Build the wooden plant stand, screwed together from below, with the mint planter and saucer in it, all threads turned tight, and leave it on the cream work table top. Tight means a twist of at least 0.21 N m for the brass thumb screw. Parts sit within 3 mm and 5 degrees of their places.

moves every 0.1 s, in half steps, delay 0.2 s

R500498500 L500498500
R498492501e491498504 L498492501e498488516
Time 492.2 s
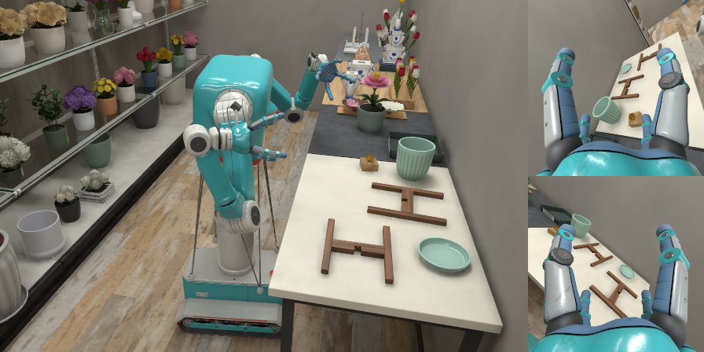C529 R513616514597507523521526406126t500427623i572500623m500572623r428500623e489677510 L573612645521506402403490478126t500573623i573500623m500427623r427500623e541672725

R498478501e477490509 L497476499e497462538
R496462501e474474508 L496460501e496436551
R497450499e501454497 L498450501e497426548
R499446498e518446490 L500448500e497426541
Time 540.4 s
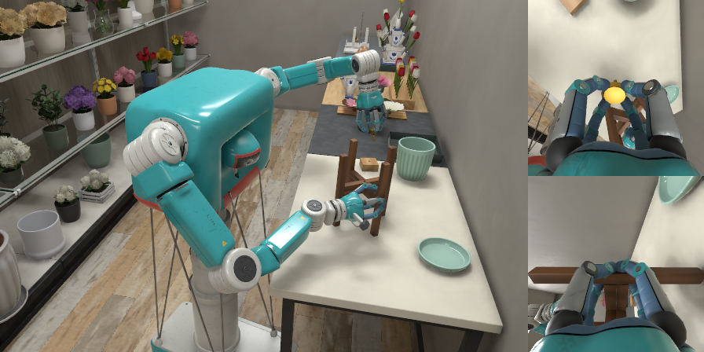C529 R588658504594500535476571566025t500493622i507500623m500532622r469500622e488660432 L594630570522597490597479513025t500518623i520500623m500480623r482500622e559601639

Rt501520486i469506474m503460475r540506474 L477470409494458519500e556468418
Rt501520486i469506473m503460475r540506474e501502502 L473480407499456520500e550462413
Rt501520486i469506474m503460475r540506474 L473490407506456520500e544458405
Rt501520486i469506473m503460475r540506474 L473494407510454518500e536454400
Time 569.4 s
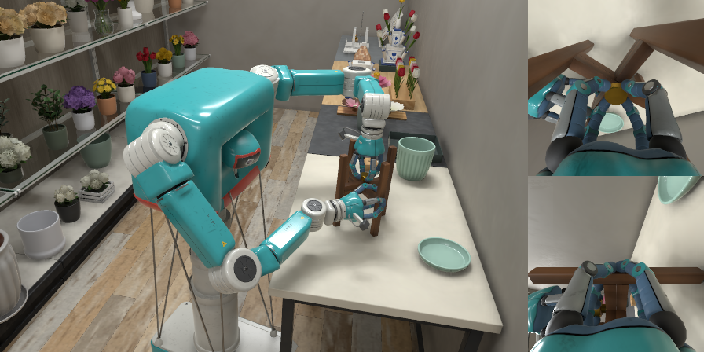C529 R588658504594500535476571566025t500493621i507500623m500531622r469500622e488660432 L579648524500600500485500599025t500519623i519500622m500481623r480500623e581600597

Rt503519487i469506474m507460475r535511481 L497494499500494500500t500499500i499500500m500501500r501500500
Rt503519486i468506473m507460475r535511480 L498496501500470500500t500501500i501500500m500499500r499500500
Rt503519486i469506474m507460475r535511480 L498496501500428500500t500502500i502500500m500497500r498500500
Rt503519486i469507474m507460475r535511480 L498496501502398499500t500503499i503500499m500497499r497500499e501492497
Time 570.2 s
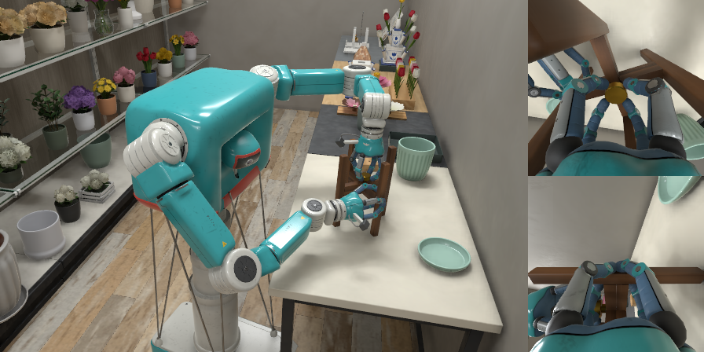C529 R587658504594500535476571566025t500493621i507500623m500531622r469500622e488660432 L579647524500600501426499568033t500523623i522500622m500477622r477500623e581598596

Rt503519487i469506474m507460475r535511481 L497496499500388500500m500499500r499500500
Rt503519486i469506473m507460474r535511480 L497496499500386500500
Rt503519486i469506473m507460475r535511480 L498496501500388500500
Rt503519486i469507474m507460475r535511480 L498498501500388500500
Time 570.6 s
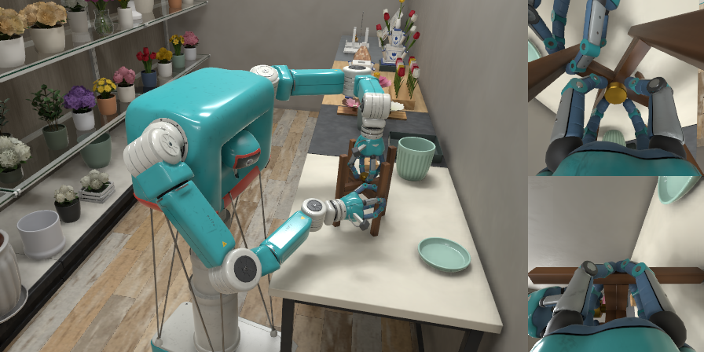C529 R588658504594500535476571566025t500493621i507500623m500531622r469500622e488660432 L579648524500600500402500480036t500525623i525500623m500475623r476500623e581599597

Rt503519487i469506474m507460475r535511481 L498498501502388499500
Rt503519487i469506474m507460475r535511481 L498498501502388499500
Rt503519487i469506474m507460475r535511481 L498496501499386498500
Rt503519486i469506473m507460474r535511480 L498496501499386498500
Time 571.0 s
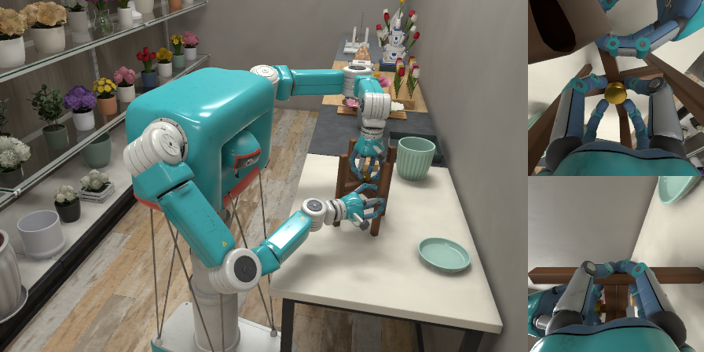C529 R588658504594500535476571566025t500493621i507500623m500531622r469500622e488660432 L579648524500600500440500420037t500525623i525500623m500475623r475500623e581599597

Rt503519486i469506473m507460474r535511480 L497498502500388500500e499494503
Rt503519486i469507474m507460474r535511480 L497498499500388500500
Rt503519487i469506474m507460475r535511481 L498496501500388500500
Rt503519486i469507474m507460475r535511480 L498496501500388500500
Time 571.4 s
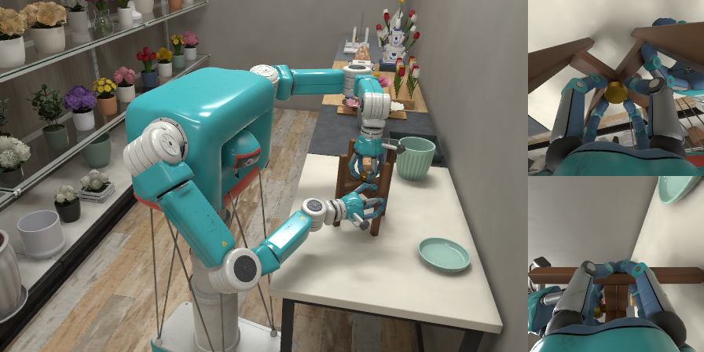C529 R588658504594500535476571566025t500493621i507500623m500531622r469500622e488660432 L579648524500600500529500404037t500525623i525500623m500475623r475500623e581599597

Rt503519487i469506474m507460475r535511481 L498498501502388499500
Rt503519487i469506474m507460475r535511481 L497498499502386499500
Rt503519487i469506474m507460475r535511481 L497496499500386500500
Rt503519487i469506474m507460475r535511481 L498496501500388500500
